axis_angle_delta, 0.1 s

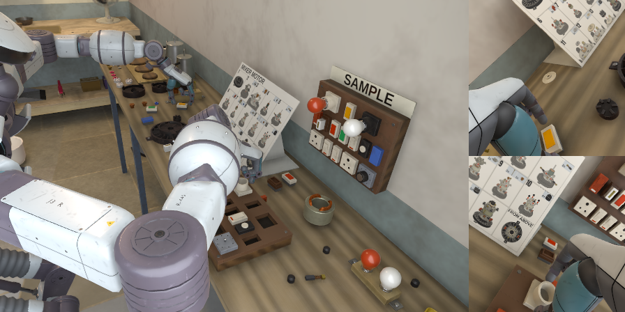R 718 -193 74, 0 1 -100, 100 1 0, 27, tips 22 25 153, 22 91 154, 9 54 92. L 766 500 40, 0 1 -100, -87 50 0, 34, tips 21 -20 153, 21 -96 155, 9 -54 93. Camera 314 -902 686, 39 74 -54, 90 -44 4

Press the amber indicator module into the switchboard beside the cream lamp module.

right position: 0.0 0.0 0.0; gripper: 2.6; thumb: 0.0 0.0 0.0; index: 0.0 0.0 0.0; middle: 0.0 0.0 0.1
left position: 0.0 0.0 -1.0; gripper: 2.7; thumb: 0.0 -0.6 0.0; index: 0.1 0.5 0.0; middle: 0.0 0.0 -0.1
